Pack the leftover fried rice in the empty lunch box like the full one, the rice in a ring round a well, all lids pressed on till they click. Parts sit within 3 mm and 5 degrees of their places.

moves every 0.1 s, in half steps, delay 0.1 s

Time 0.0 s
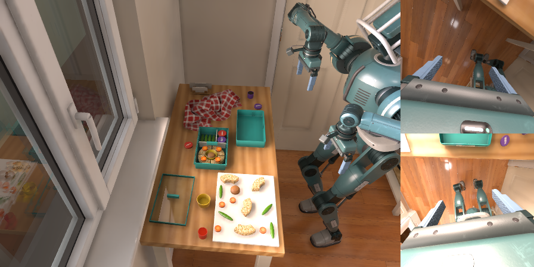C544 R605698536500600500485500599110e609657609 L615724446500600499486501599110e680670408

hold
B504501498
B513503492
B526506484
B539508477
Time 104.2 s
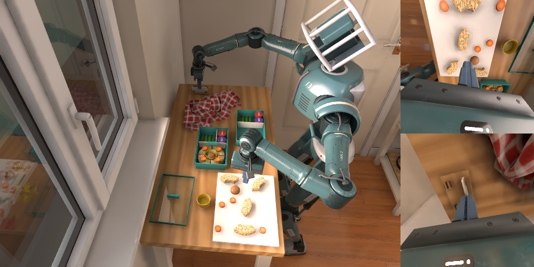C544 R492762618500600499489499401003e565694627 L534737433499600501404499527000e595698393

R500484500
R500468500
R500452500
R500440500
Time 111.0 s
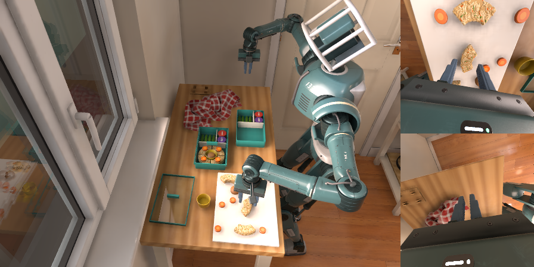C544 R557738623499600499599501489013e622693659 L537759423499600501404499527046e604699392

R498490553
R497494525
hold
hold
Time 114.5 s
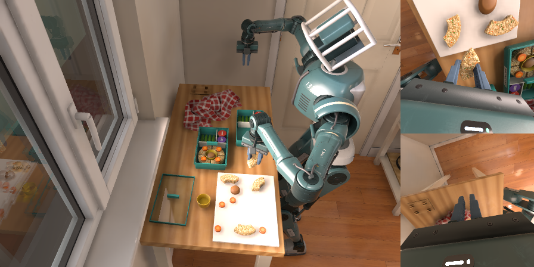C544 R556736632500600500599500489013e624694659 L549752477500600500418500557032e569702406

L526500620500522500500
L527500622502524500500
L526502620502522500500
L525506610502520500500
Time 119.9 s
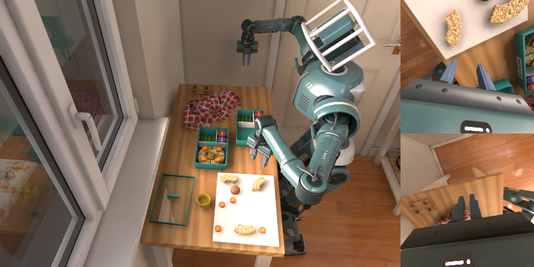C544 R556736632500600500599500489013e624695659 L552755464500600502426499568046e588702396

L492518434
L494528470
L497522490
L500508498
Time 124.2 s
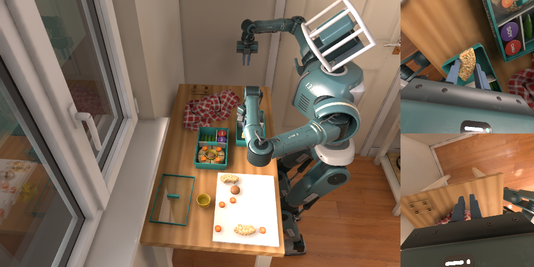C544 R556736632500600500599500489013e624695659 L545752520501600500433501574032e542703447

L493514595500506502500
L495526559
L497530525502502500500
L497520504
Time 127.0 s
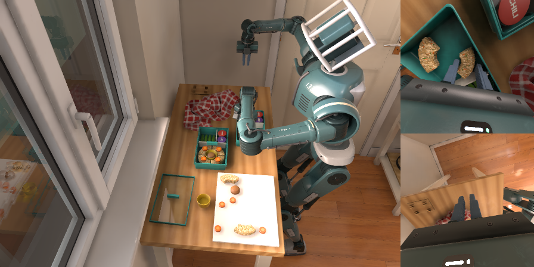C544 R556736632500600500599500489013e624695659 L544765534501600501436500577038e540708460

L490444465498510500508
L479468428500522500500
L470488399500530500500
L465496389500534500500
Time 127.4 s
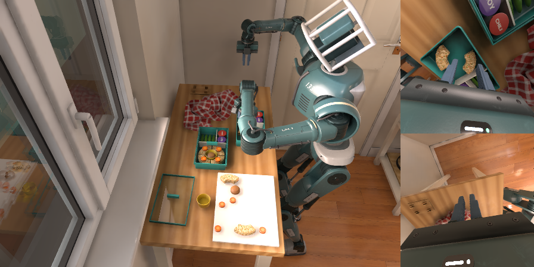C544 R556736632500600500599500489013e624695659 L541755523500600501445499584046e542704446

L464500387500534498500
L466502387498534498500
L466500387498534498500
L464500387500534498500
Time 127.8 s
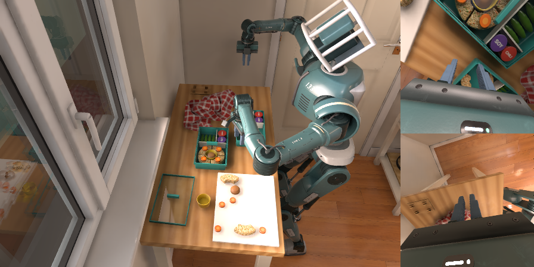C544 R556736632500600500599500489013e624695659 L533755497501600501469499595046e553704423

L464500387500534500500e563490424
L466500387498534500500
L467504393498532500500
L470510403500530500500
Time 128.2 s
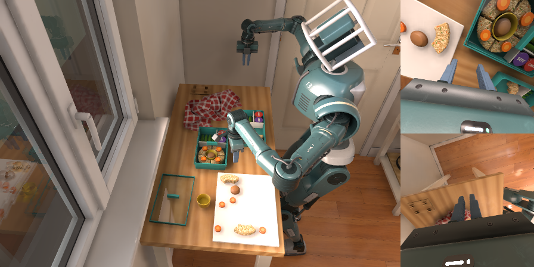C544 R556736632500600500599500489013e624694659 L526755472501600501494499600046e567702409

L477516428500522500500
L488526463498512500500
L495524489
L498512498
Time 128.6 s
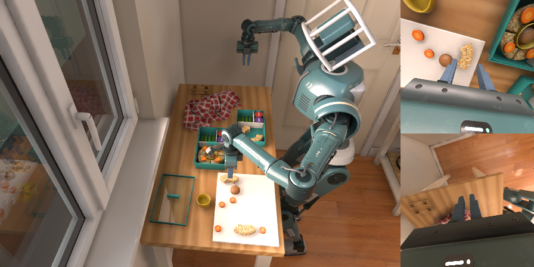C544 R556736632500600500599500489013e624694659 L522759459501600500508500600046e571703405

L500502502500500500500
hold
hold
L500500500
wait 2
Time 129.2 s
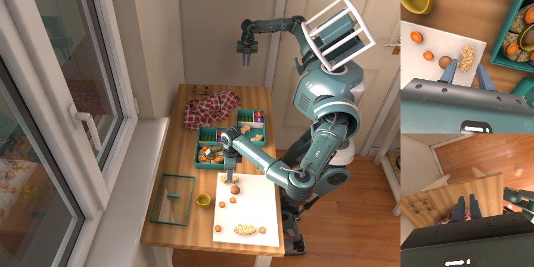C544 R556736632500600500599500489013e624694659 L522760459501600500508500600046e571704405

L500520500500500500497
L500538500500502502500
L500538500500502502497
L500530500
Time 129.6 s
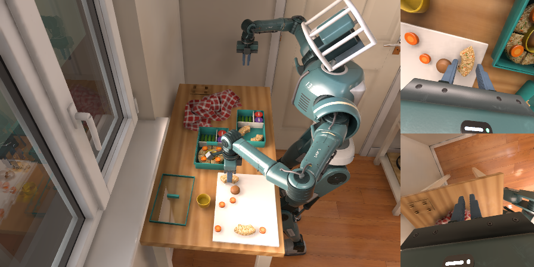C544 R556736632500600500599500489013e624694659 L522766459500600500509500600040e572705405

L500516500500500500497
L500504500
L500500500500500500497
hold
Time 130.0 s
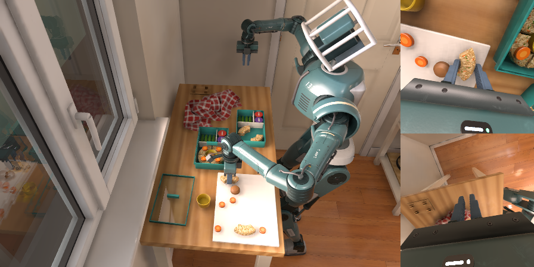C544 R556736632500600500599500489013e624694659 L522768459500600500509500600034e572706405

L500500500500500500497
hold
hold
L500496500
L500476500
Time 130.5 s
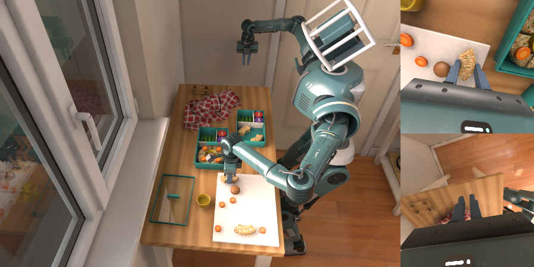C544 R556736632500600500599500489013e624694659 L522768459500600500509500600032e572706405

L500454502500500500497
L505436507500502500500
L513432521500506500500
L529452553500516500500e478478515
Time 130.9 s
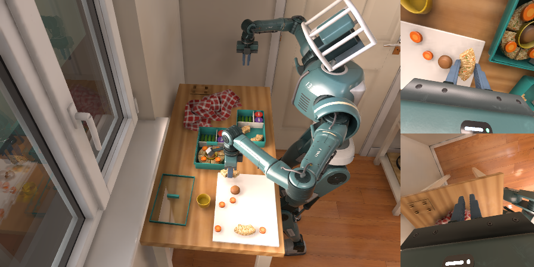C544 R556736632500600500599500489013e624694659 L523755461500600500511500599032e571703405

L545480587500528500500e461486529
Re502496500 L553494604500532500500e449500542
L557498608500534500500
L557500608500534500500
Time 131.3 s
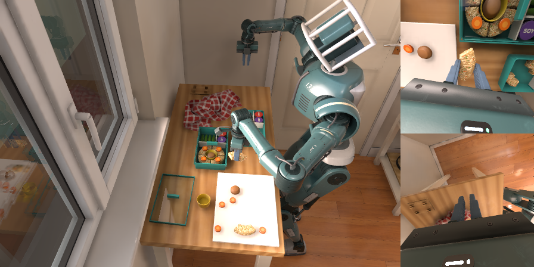C544 R556736632500600500599500489013e624694659 L534752483500600500533500594032e561701414

L557502610500534500500
L557500610500534500500
L557500608500534500500
L557500608500534500500e447494611
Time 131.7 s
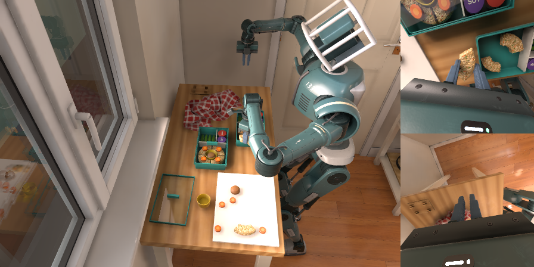C544 R556736632500600500599500489013e624694659 L546752507500600500557500582032e547703434

Re502500500 L557502610500532498500
L552504600502530498500
L547510589502528500500
L529522555500518500500
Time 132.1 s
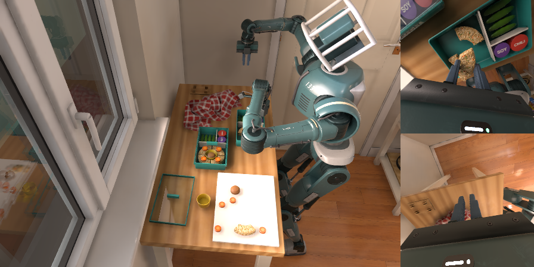C544 R556736632500600500599500489013e624694659 L558754530500600500574500567032e539702459

L511528523
L502520504
L500506500502500500500
hold
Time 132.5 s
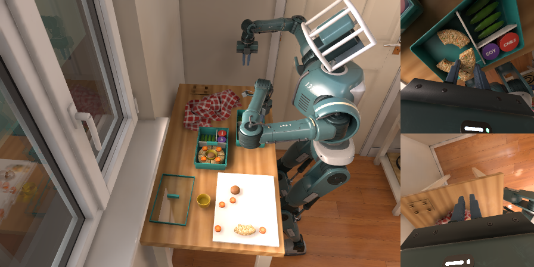C544 R556736632500600500599500489013e624694659 L559758533500600500576500565032e539704462

hold
hold
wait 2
L498508498
L500516498502502500500
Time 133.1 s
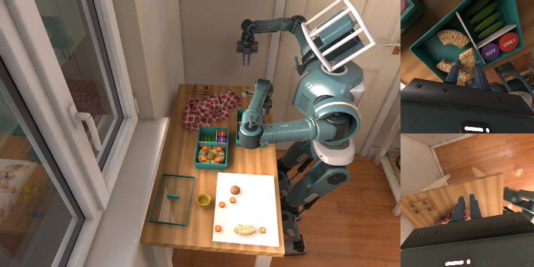C544 R556736632500600500599500489013e624694659 L559758533500600500576500565032e539704462

L502522502
L504526503
L504530503
L500532502
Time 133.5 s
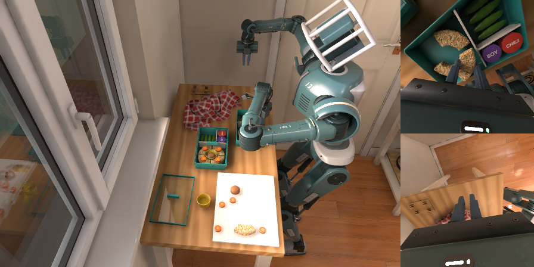C544 R556736632500600500599500489013e624694659 L560763533501600501577499564032e539708462

L498528500
L498520498
L496512497
L496508497
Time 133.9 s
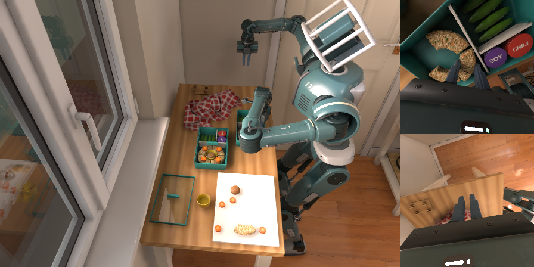C544 R556736632500600500599500489013e624694659 L560768533501600501577499564032e540710461

L498504498
hold
hold
L500500500500500500506
hold
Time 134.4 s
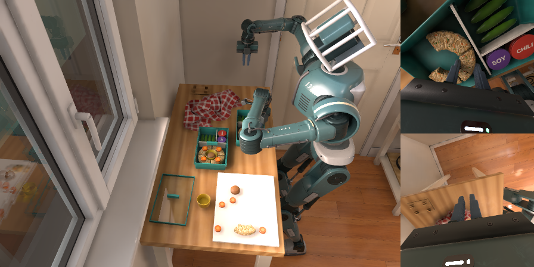C544 R556736632500600500599500489013e624694659 L559769533500600501577499564032e540710461

hold
hold
L500488500
L500466500
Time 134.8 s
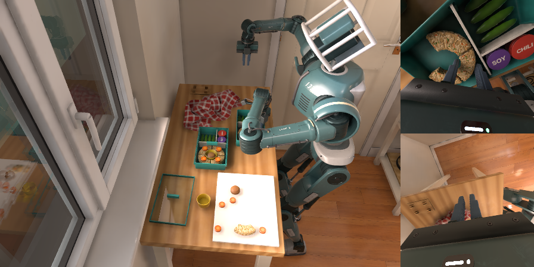C544 R556736632500600500599500489013e624694659 L559769533501600501577499564038e540710461

L500446496500496500500
L499434488500490500500
L494444464500472500508
L486470433500444500500
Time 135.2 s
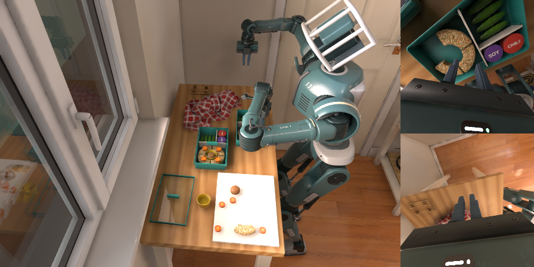C544 R556736632500600500599500489013e624694659 L559758532500600501574499567038e539705460

L481490412500424500500
L478498404502418500500
L478500402502416500500
L480502398500412500500
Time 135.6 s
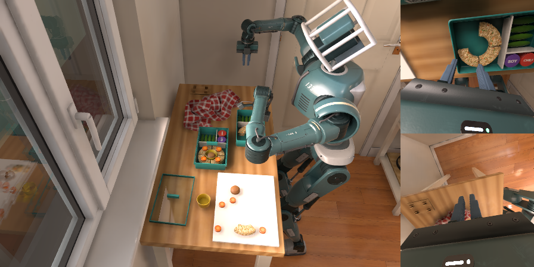C544 R556736632500600500599500489013e624694659 L555754514500600502532498595046e544703440

L480502400500414500500
L478500400500414500500
L478500402500414500500
L480500402500414500500
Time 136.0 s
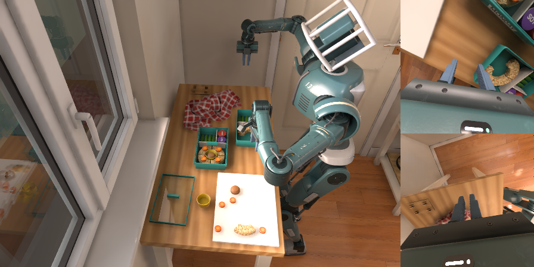C544 R556736632500600500599500489013e624694659 L550754489499600502459498591046e563703412

L480500400500414500500
L480500402498416500500
L478500402498414498500
L478500402500414500500
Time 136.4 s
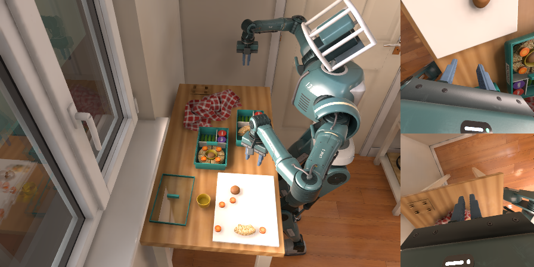C544 R556736632500600500599500489013e624694659 L546754466499600500411499546046e582702399

L478500402500414500500
L480500400500414500500
L478500400500414500500
L478500402498416500500
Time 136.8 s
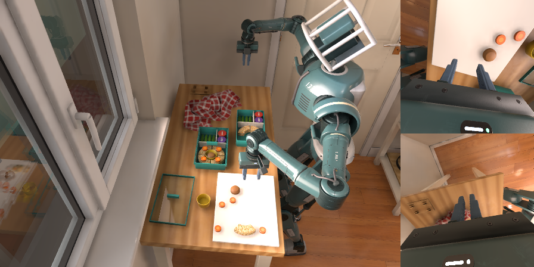C544 R556736632500600500599500489013e624694659 L541754444499600500402499481046e597700393

L478500402498416500500
L478500400498414500500
L478502402500414500500
L478502402500414500500
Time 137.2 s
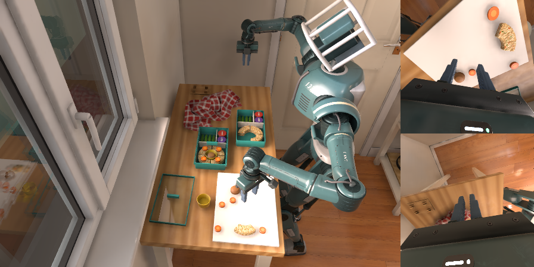C544 R556736632500600500599500489013e624694659 L537754421500600499434499425046e605699391

L481502406498418500500
L482506414498426500500
L486516435498444500500
L492526467498472500500
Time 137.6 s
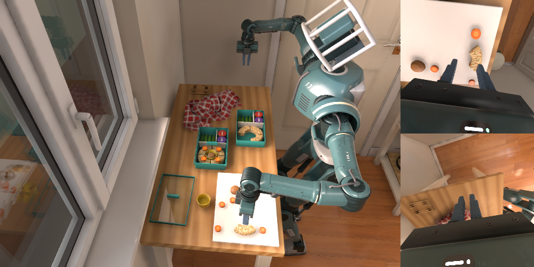C544 R556736632500600500599500489013e624694659 L533755401500600499488499401046e605699391

L497526490498490500500
hold
L500502500
hold
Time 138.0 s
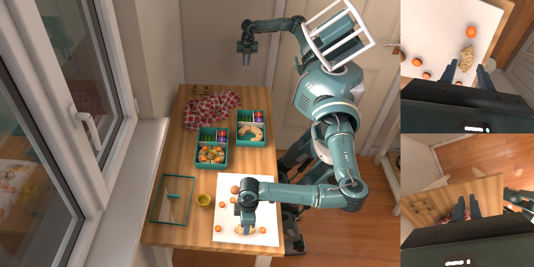C544 R556736632500600500599500489013e624694659 L532759398501600498497498400046e605699391

hold
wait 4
L500518500504500502497
L498538498506500503500
L500540498
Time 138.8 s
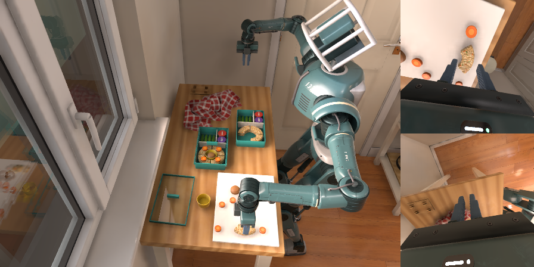C544 R556736632500600500599500489013e624694659 L532761399500600499496499400044e605699391

L500530502500500502497
L500516502
L500504500500500500497
hold
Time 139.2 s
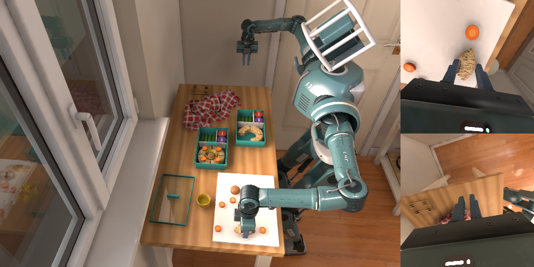C544 R556736632500600500599500489013e624694659 L532767398499600500496500400037e605699391

L500500500500500500497
hold
L500500500500500500497
hold
L500496500
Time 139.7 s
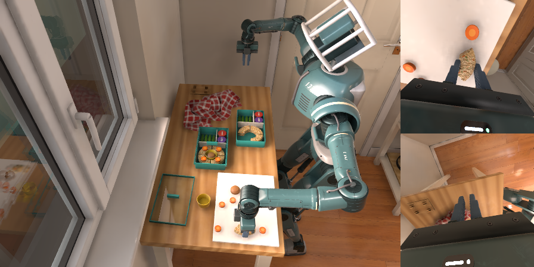C544 R556736632500600500599500489013e624694659 L532767398499600500496500400032e605700391

L500478500
L500454502
L501436508500502500500
L503432522500506500500
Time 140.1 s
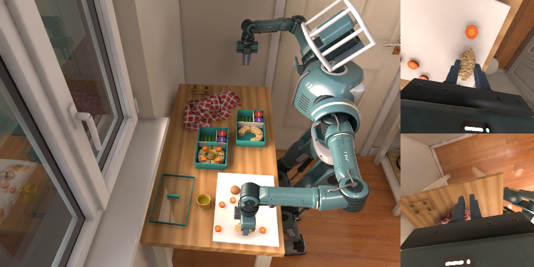C544 R556736632500600500599500489013e624694659 L532761399499600501496501400032e606699391

L505450558500512500500
L509476594500518500500
L512494613498522500500
L512500619500524498500
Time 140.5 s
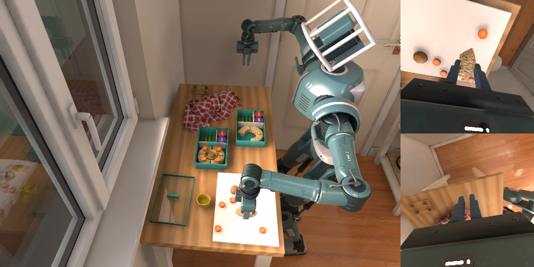C544 R556736632500600500599500489013e624694659 L533752414498600501486500401032e604699392

Re500500498 L511500622500524498500e451504510
L511500622500524500500e443502511
L511500622500524500500e432502518
L512500619502524500500
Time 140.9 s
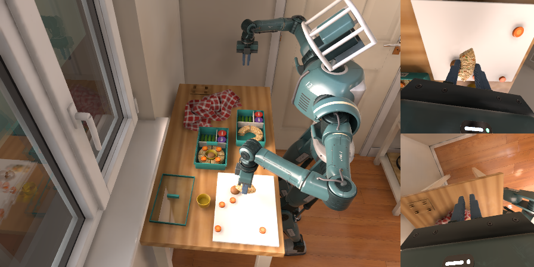C544 R556736632500600500599500489013e624694659 L536752441499600500467500405032e591700395

L510498620502526500500
L513500623500526500500
L511500622500524500500e404502558
L511500622502524500500
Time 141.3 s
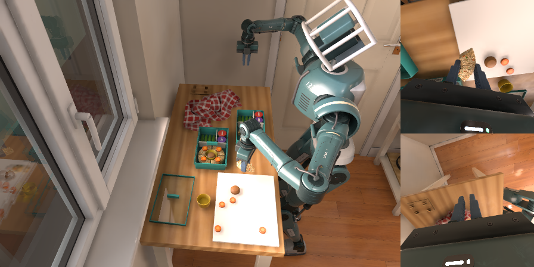C544 R556736632500600500599500489013e624694659 L538752468499600500450500413032e571702405

L511498622502524500500
L511500622500524500500
L511500624500524500500
L510500620502524500500
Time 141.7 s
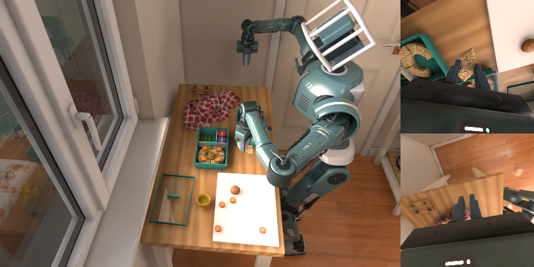C544 R556736632500600500599500489013e624695659 L540752496500600501435500424032e551703426

L509506606502522502500
L509514590500518502500
L506524554500510500500
L501530522502504500500
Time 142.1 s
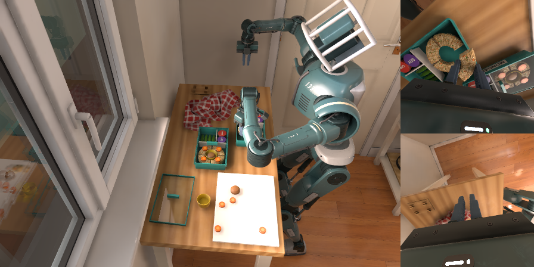C544 R556736632500600500599500489013e624695659 L542754516500600501425500434032e543704442

L498520504502502500500
hold
L500500500
hold
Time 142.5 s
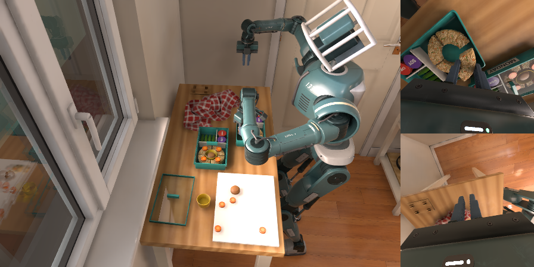C544 R556736632500600500599500489013e624695659 L542758519500600501423501436032e543706445

hold
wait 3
L502506500
L502514500500500498500
L498522498
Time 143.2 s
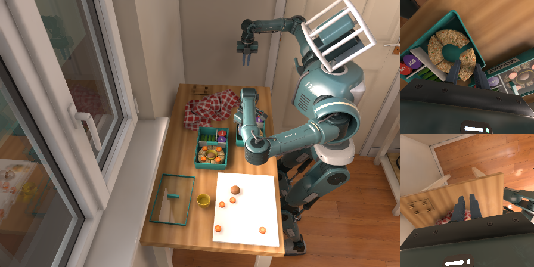C544 R556736632500600500599500489013e624695659 L542759519500600501423501436032e543707445

L496528497
L498530498
L498530500
L500526502
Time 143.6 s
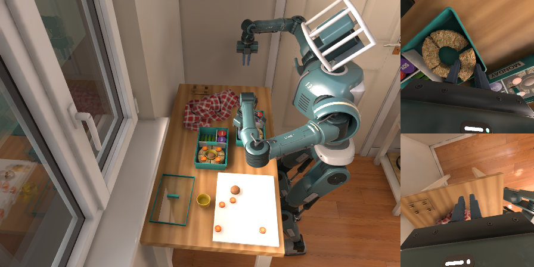C544 R556736632500600500599500489013e624695659 L542765518501600501423501436032e543710444

L502522502
L504512503
L504508503
hold
